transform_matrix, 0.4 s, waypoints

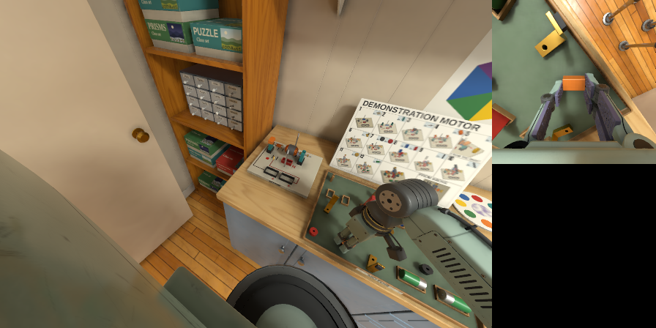R 539 -135 29, 0 0 -100, -75 66 0, 36. Base. Camera 225 42 556, 59 36 -72, 52 -85 0
matrix: -0.662 -0.749 -0.004 0.539 -0.749 0.662 0.002 -0.135 0.001 0.004 -1.000 0.029; gripper: 0.036
base: 0.000 0.000 0.000

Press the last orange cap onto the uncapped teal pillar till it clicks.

matrix: -0.474 -0.881 -0.004 0.624 -0.881 0.474 0.001 -0.058 0.001 0.004 -1.000 0.117; gripper: 0.026
